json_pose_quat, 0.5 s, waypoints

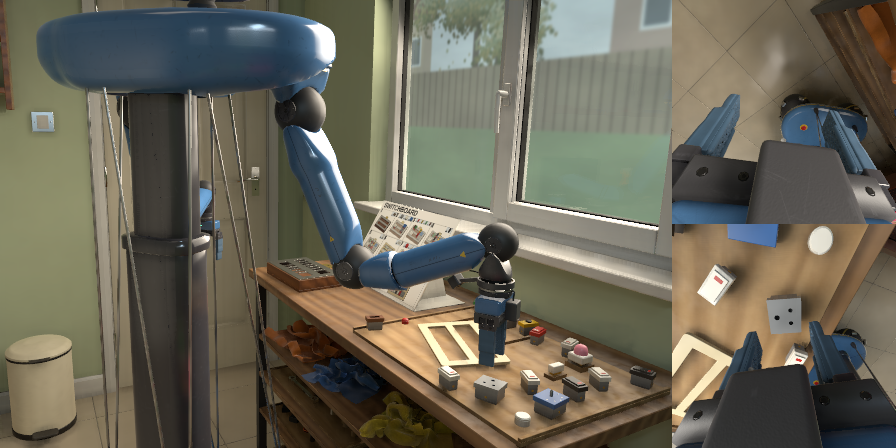R 8 -667 103, 0 -2 -100, -98 21 0, 55. L 535 350 76, 0 0 -100, 0 -100 0, 94. Base. Camera -1059 -737 548, 92 35 -18, 36 -93 2
{"right": {"position": [0.008, -0.667, 0.103], "rotation": [0.007, 0.628, -0.778, 0.008], "gripper": 0.055}, "left": {"position": [0.535, 0.350, 0.076], "rotation": [0.000, -1.000, 0.000, 0.000], "gripper": 0.094}, "base": [0.000, 0.000, 0.000]}

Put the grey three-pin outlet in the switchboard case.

{"right": {"position": [0.007, -0.668, 0.052], "rotation": [-0.001, 0.597, -0.802, -0.002]}}
